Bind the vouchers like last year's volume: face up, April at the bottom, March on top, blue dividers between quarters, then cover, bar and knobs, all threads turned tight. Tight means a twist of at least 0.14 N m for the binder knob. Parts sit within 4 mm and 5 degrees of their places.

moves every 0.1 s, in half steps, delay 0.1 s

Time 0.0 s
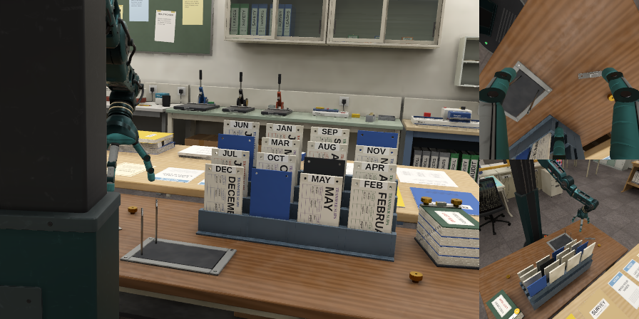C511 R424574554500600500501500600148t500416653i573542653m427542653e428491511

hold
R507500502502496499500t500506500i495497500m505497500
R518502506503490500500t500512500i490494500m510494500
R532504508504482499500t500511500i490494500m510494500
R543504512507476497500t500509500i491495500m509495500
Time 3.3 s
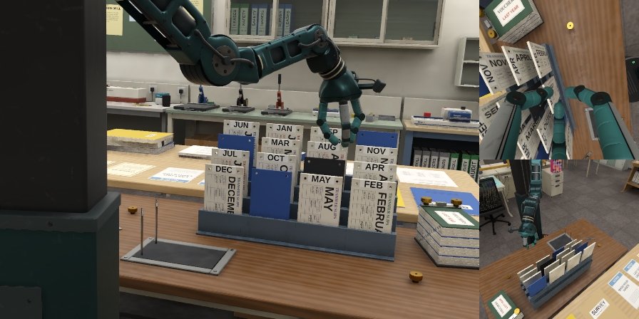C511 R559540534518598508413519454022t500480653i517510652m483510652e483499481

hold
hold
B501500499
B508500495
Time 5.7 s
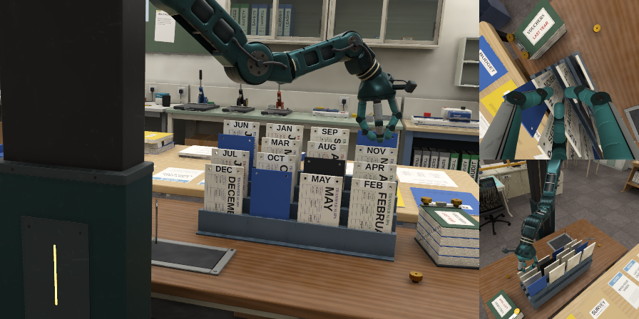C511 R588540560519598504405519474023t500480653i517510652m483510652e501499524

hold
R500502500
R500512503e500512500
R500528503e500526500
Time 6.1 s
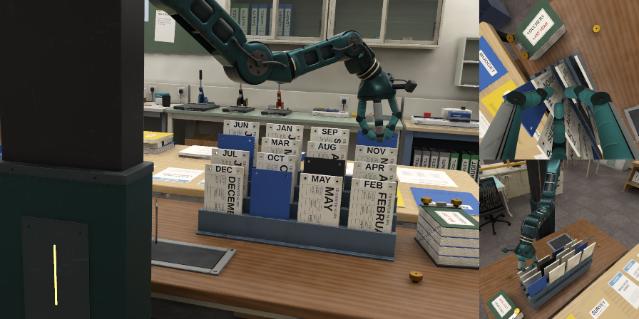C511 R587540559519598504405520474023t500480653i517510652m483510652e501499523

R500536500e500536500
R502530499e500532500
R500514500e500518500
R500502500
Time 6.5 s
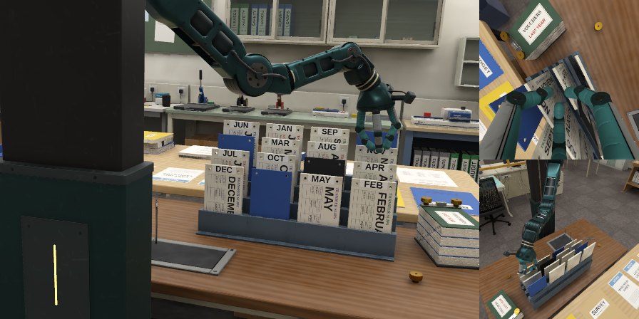C511 R587547559519598504405519474023t500480653i517510652m483510652e501505524

hold
hold
hold
R500514500
R500526500
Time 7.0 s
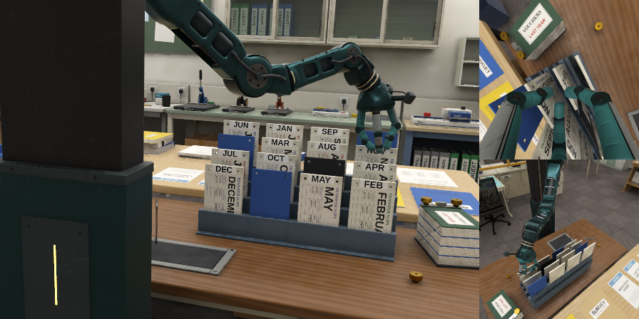C511 R588547559519598504405520474023t500480653i517510652m483510652e501506524

R500534500
R500536500
R499534498
R499528498
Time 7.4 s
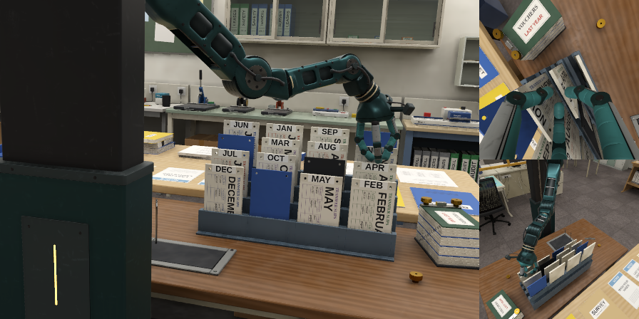C511 R588554559519598504405519474023t500480653i517510652m483510652e501507523

R500522500
R500518500
hold
hold
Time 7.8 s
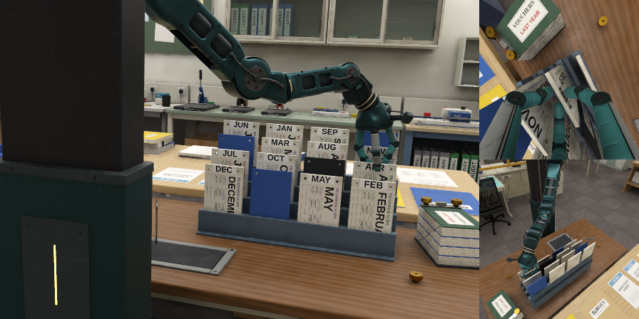C511 R588559559519598504405519474023t500480653i517510652m483510652e501507523

R500500500
hold
Rt500503500i498499500m502499500
Rt500505500i496498500m504498500
Rt500505500
Rt500505500i496498500m504498500
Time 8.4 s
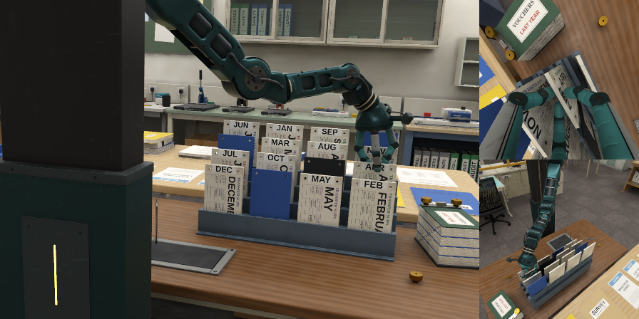C511 R588559559519598504405519474017t500483653i515509652m485509652e501507523

Rt500505500i496498500m504498500
Rt500505500i496498500m504498500
Rt500506500i500500499m504498500
Rt500506499i500500499m505497500
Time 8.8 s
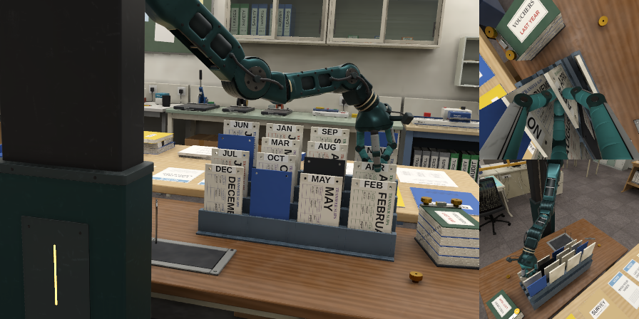C511 R588559559519598504405519474010t500488653i513507653m489507653e501507523

Rt500507499m505497500
Rt500501499m505497499
Rt500505498i493496497m506497497
Rt500513492i483490490m516491489
Rt500521486i473485481m525486479
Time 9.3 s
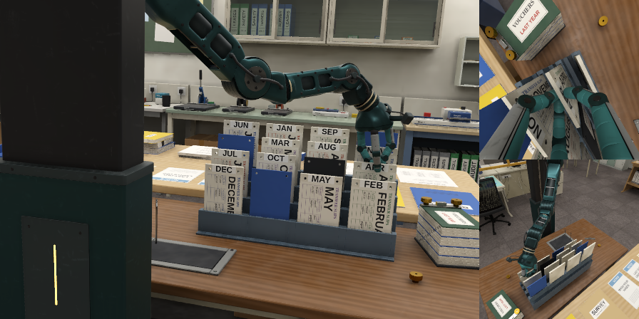C511 R588559559519598504405519474005t500492653i514508653m493504653e501507523

Rt500523485i471483479m527484477
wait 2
R500494500
R500480500
R500462500
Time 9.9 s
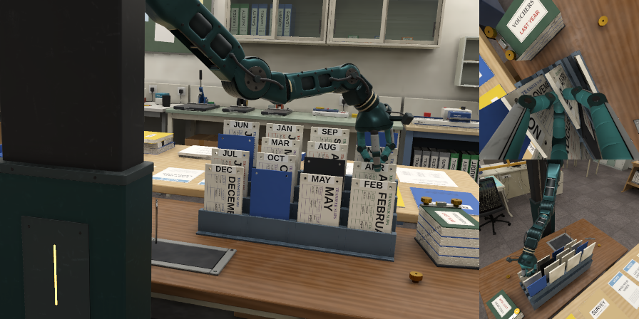C511 R588559559519598504405519474001t500494652i513507652m494503651e501507523

R500444500
R498428501
R496412501497502497500
R488400502495506494500
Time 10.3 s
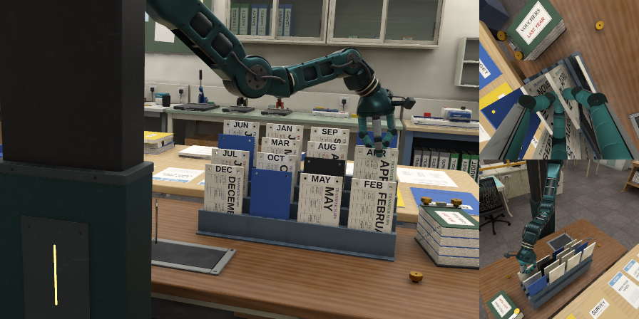C511 R588548559519598504405520474001t500494652i513507652m494503651e501506523

R468390502486512486500
R446390503476516476500
R421412504469518468500
R402438502464518465500
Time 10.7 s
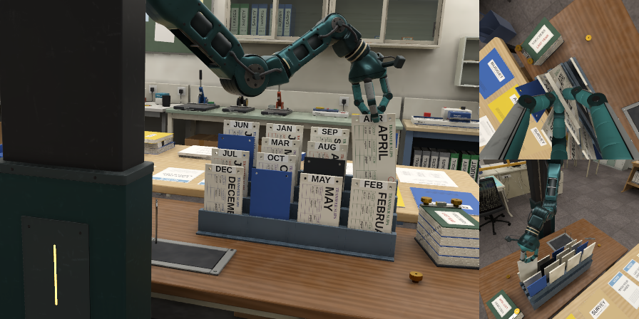C511 R582525559530595493406528479001t500494652i513507652m494503651e498506529

R385472497461514464500
R377500494460508466500
R375530488458500470500
R374548483457494475500
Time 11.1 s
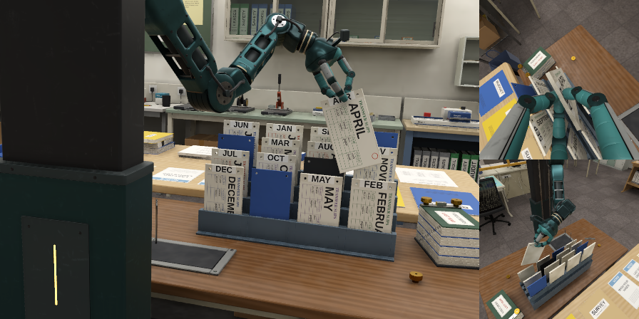C511 R559517558551579467414546478001t500494652i513507652m494503651e478518534

R374558481458488480500
R377560478458482483500
R379564474457478488500
R379566471457476491500
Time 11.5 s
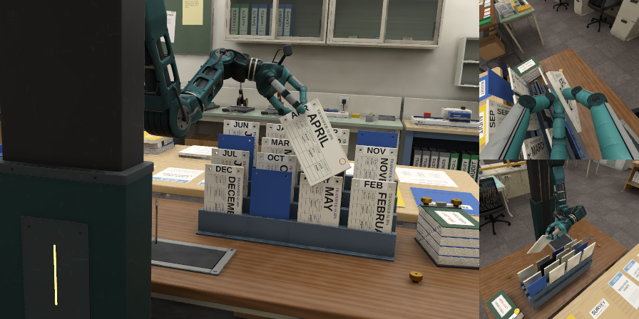C511 R533528554566557452425550456001t500494652i513507652m494503651e455531520

R381566470457476494500
R381566470457474494500
R382568472457474494500
R384568470456472497500
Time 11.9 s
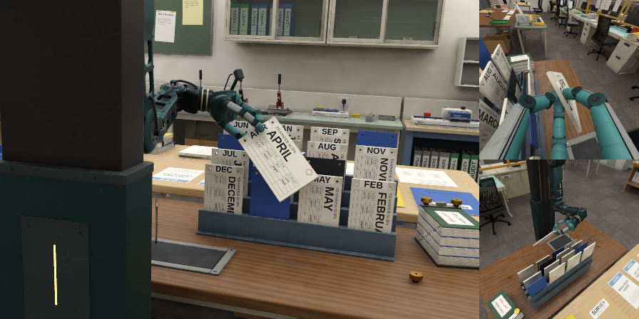C511 R508541548578538451439536430001t500494652i513507652m494503651e444536500

R384568470455472498500
R384570470455472498500
R385570472453472496500
R386568473453472496500
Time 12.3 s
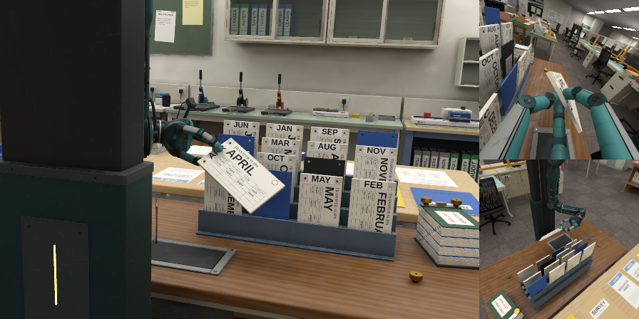C511 R483554543589521460457513411001t500494652i513507652m494503651e445536488

R390566475455472498500
R396564479455474498500
R408560484455476498500
R421552491457478501500
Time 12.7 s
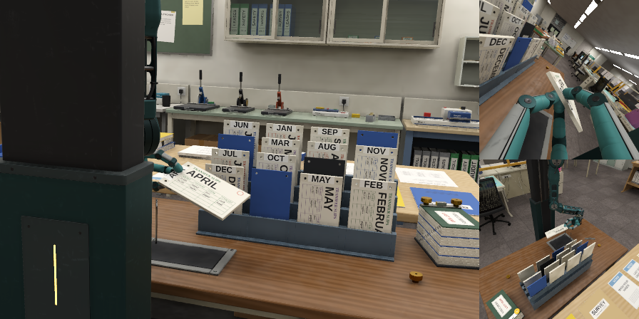C511 R460568538597507476477483404001t500494652i513507652m494503651e444536493

R443546497461482503500
R463542502468486502500
R480540503480492503500
R490538503487496503500
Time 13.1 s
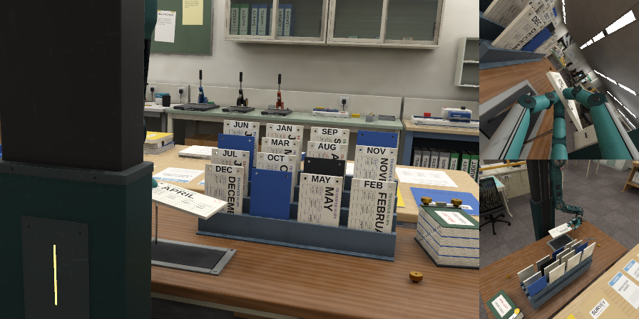C511 R447578538599502489491457410001t500494652i513507652m494503651e437536498

R498524501
R500508500
hold
hold
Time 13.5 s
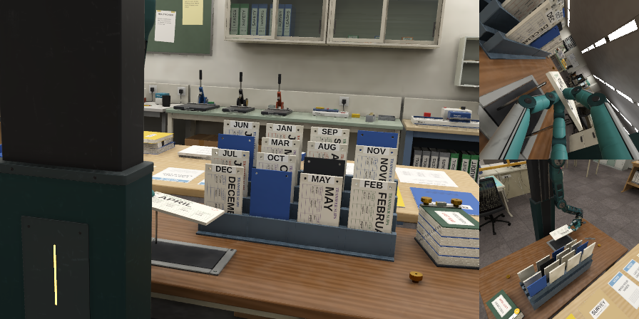C511 R445583538600503491493452413001t500494652i513507652m494503651e433535500

R500500500
R500502500500494497500
R500504500500488497500
R502506499500486497500
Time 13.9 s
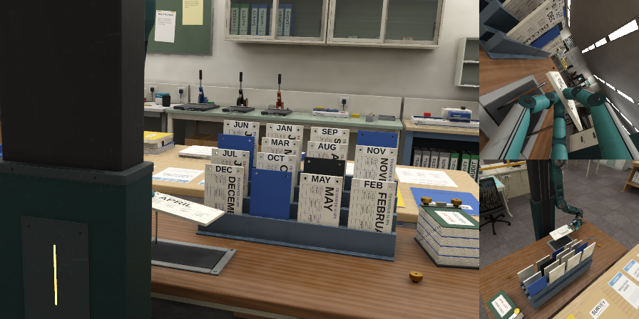C511 R445583538600503492495452412001t500494652i513507652m494503651e434536500

R500506500500486497500
R500508500
R502510499500498500500
R500510500501500504500
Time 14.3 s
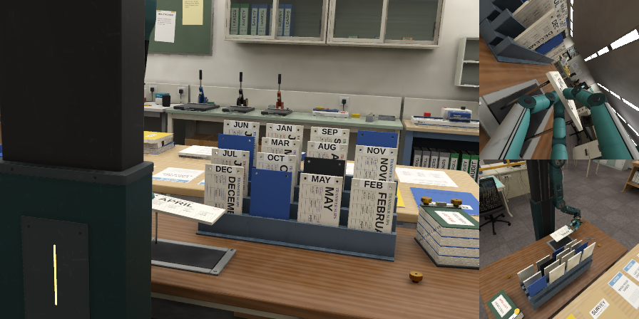C511 R445585538600501501502452412001t500494652i513507652m494503651e435536498

R498508501501500507500
R500504500501500504500
hold
hold
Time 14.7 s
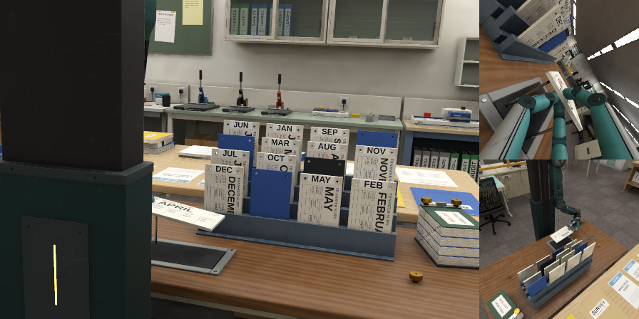C511 R445587538600505501503453412001t500494652i513507652m494503651e435536498

hold
R500504500
R500514500e502516499
R500524500e503528497
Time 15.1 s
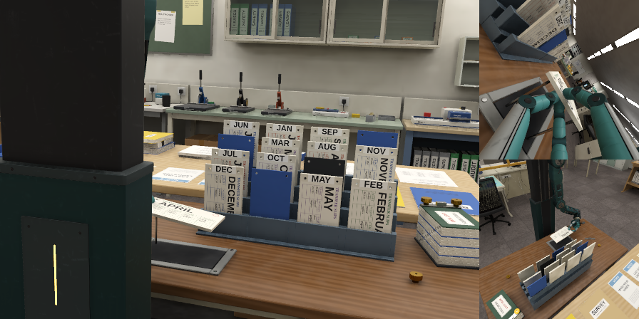C511 R445587538600505501503453412001t500494652i513507652m494503651e435536498

R500522500e504528499
R500510500
hold
hold
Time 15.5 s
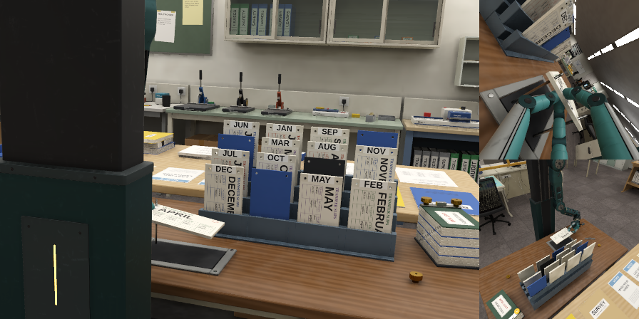C511 R445591538600505501503453412001t500494652i513507652m494503651e436541498

hold
R500516500
R501530502501500502500
R500540500
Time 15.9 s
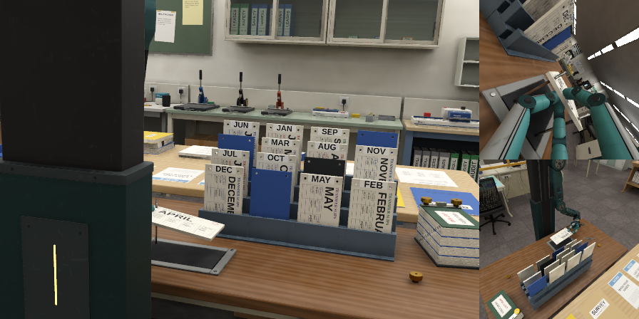C511 R445593538600505501503453412001t500494652i513507652m494503651e434540499

R500546500500500503500
R500546500499500506500
R500542500501500507500
R500528500503500510500
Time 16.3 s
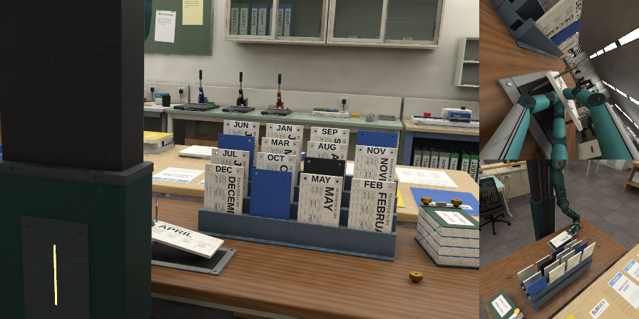C511 R445603538600507501504454411001t500494652i513507652m494503651e426539503

R500514500503500513500
R502508499504500515500
R502508499504500515500
R502506499504500515500
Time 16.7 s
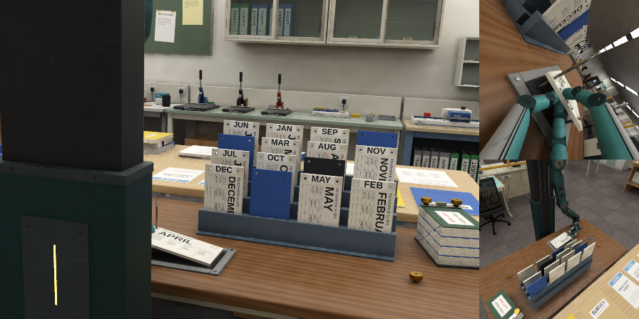C511 R445606538599516502508457410001t500494652i513507652m495503651e428539502

R502506499504500515500
R503504500504500515500
R503502500503500513500
R502500499503500513500
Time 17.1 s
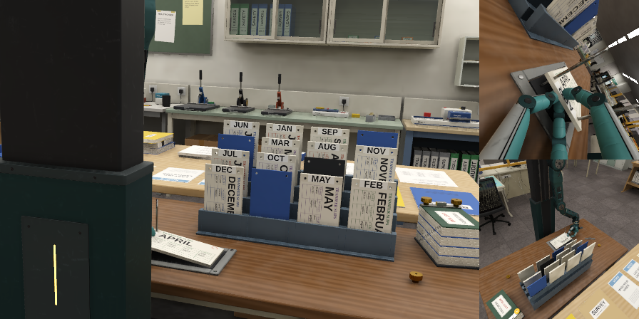C511 R445607538596527502513460409001t500494652i513507652m495503651e434540499

R500502500504500512500
hold
hold
R500500500
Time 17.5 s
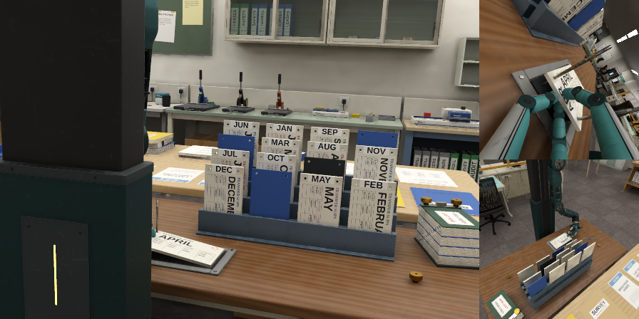C511 R445608538595532502515463408001t500494652i513507652m495503651e438541497

hold
Ri473484480m525486479
R490500503500498503500t500514490i479488486m517490486
R475498507501500504500t500498497i493496496m502499496
R459486513503502507500t500488500i503502500m490506500
R447468517507504512500t500487501i504502500m489507501
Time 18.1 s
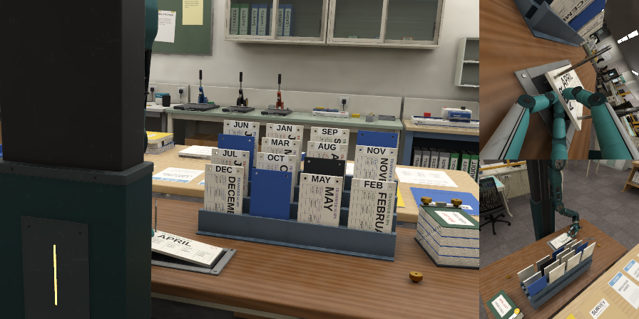C511 R444608539594533502515463409003t500493651i514508652m494503651e437541497

R457442519514510514500i505503501m489506502
R478422520521518517500i503502501m494503502
R511408517527526517500m498501501
R543402512531532519500
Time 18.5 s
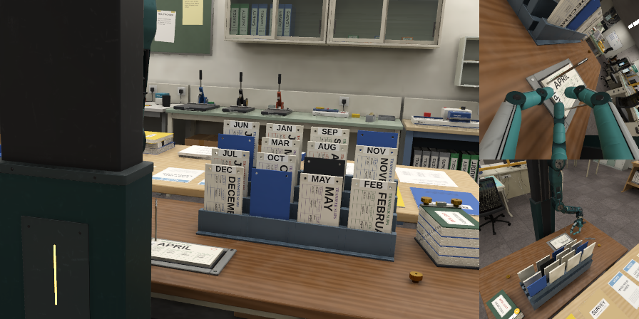C511 R435597543590543500512473404023t500480652i517510652m483510652e438541497

R567408510532536518500
R581416512534538516500
R594426514533538515500
R602434515533536512500
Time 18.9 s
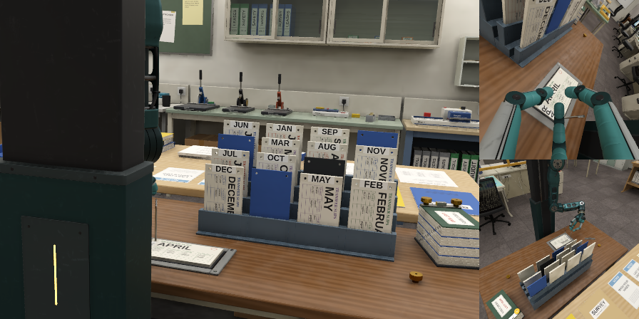C511 R447578545581558489489496401023t500480652i517510652m483510652e447541491

R611442516533536512500
R616448517534536514500
R620454519534538514500
R623458519533538512500
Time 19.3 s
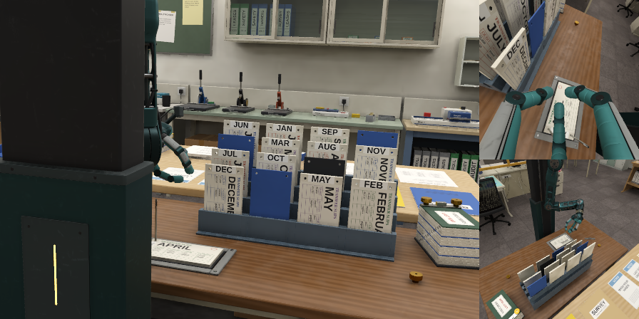C511 R469565549569570484462516409023t500480652i517510652m483510652e448540483

R626462519531536513500
R627464518533534515500
R632466517533534515500
R632470514531534513500
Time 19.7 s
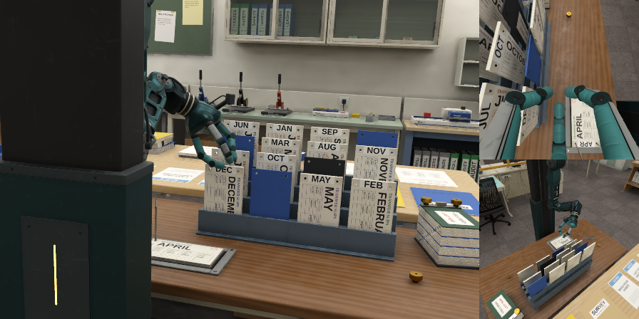C511 R495557553555582484436529429023t500480652i517510652m483510652e442541489

R634474510530532515500
R636476509528530516500
R635482505524526517500
R632490502522524518500
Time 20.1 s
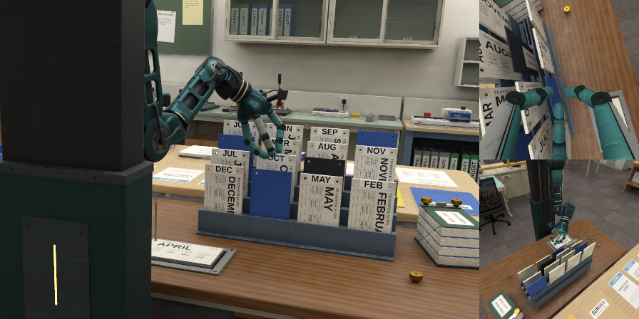C511 R523552556541591491418533453023t500480652i517510652m483510652e451540506

R623506496521520517500
R607524493517516515500
R576544493512510511500
R545554495508506507500
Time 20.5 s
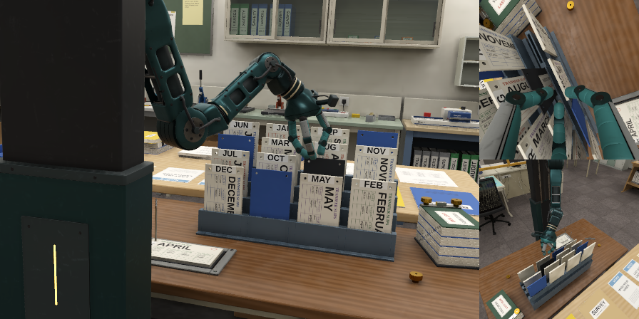C511 R548553555528596499408527471023t500480652i517510652m483510652e469534515

R519554498
R506546501
R500536500
R499526498
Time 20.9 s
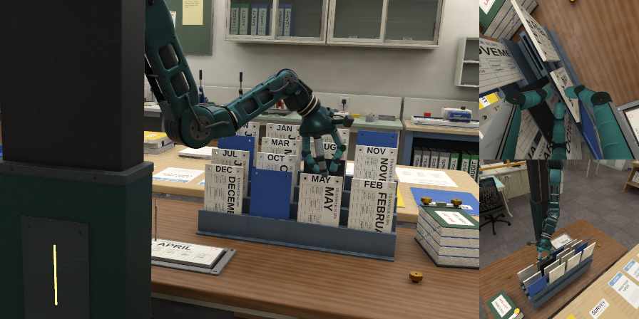C511 R554564555525597502407525474023t500480652i517510652m483510652e471534514

R499516498
hold
hold
hold
